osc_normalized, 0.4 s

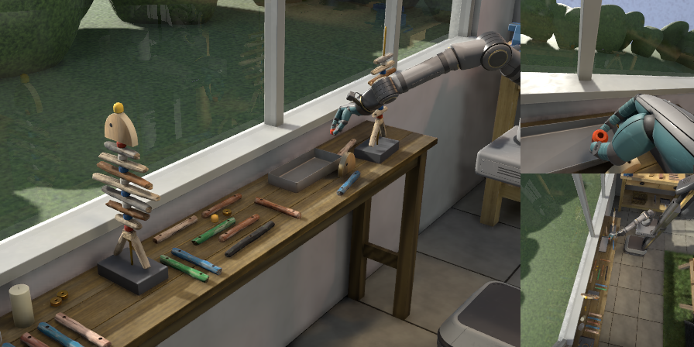R 534 413 164, 33 42 -85, 78 -62 0, 8, tips 13 24 104, 13 52 105, 6 37 54. Base. Camera -600 2101 957, 59 -69 -42, -76 -65 0

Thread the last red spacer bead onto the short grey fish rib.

[0.070, -0.305, 0.508, -0.001, 0.002, 0.141, 1.00, 0.000, 0.000, 0.000, 0.000, 0.000, 0.000, 0.000, 0.000, 0.000, 0.000, 0.000, 0.000]
